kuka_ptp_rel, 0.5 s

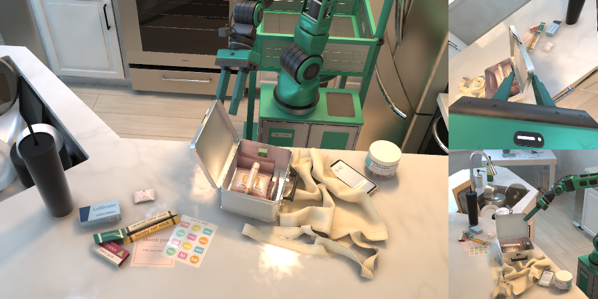R joints 57 -12 10 125 -28 22 22, 716 -303 197, 70 -16 -69, -56 -73 -39, 49. Camera 1703 -229 1050, -70 -5 -72, -9 100 1

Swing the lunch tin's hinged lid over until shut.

PTP_REL {A1 -3.12, A2 -5.04, A3 5.94, A4 0.35, A5 3.93, A6 2.03, A7 -40.82}
GRIP(49.2)
